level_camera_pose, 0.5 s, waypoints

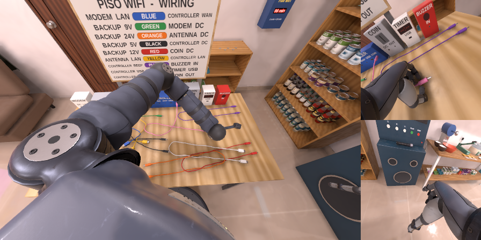R 572 461 30, 16 94 30, 88 0 -47, 72, tips 15 -12 123, 15 106 124, 6 43 74, -10 40 66, -21 39 60. L 183 628 364, 17 98 3, 17 0 -99, 11, tips 17 -29 106, 17 -66 108, 6 -44 74, -10 -40 66, -21 -39 59. Base. Head 33 54. Camera 623, 0 81 58, 100 0 0
R643615257516594530588500453072t500500500i500500500m500500500r500500500l500500500 L546657341517598503517500401011t500500500i500500500m500500500r500500500l500500500 B500500500 E500500

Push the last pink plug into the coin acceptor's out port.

R643615258516594530589500454072 L545657341516599502517499401005t500496500i500505500
